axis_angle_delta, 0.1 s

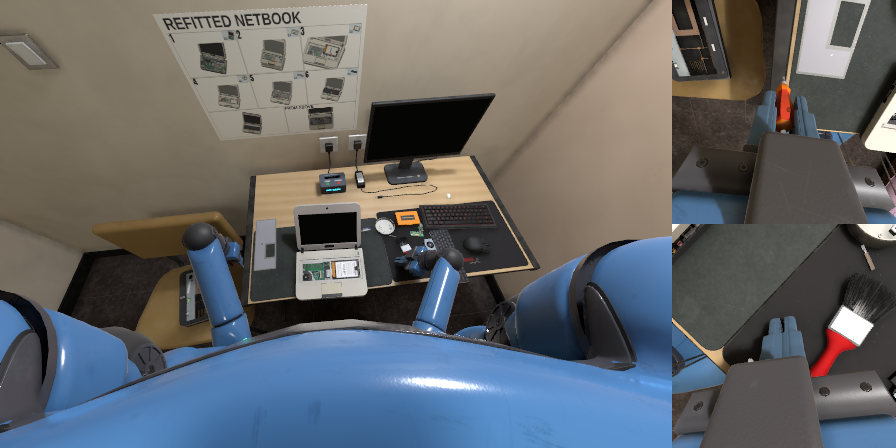R 388 -278 771, 33 41 -85, 83 -56 6, 3. L 396 313 880, 9 0 -100, -2 -100 0, 20. Base. Head -5 60. Camera 96 -5 1614, 49 -4 -87, -8 -100 0

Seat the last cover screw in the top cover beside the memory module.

right position: 0.0 0.0 0.0; gripper: 0.9
left position: 0.0 0.0 0.0; gripper: 0.0
base: 0.0 0.0 0.0
